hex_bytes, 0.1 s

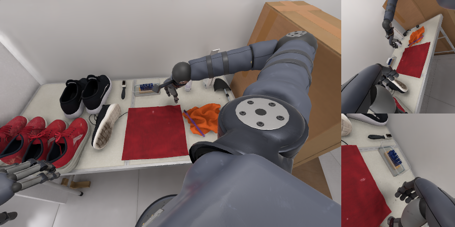R 11 519 497, 17 98 -1, -48 10 87, 45, tips 15 17 124, 21 77 126, 4 77 125, -13 78 122, -28 80 109. L -307 367 54, -4 97 23, -59 17 -79, 88, tips 15 5 124, 21 -99 125, 4 -98 125, -13 -99 122, -27 -95 107. Camera 630, 0 80 61, 100 0 0

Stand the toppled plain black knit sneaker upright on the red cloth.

9138347A28247F07337867FE7C380080183E8007FF83280180083A8007FF841800800800800800800800154800800800800800800800800800800800800800800800
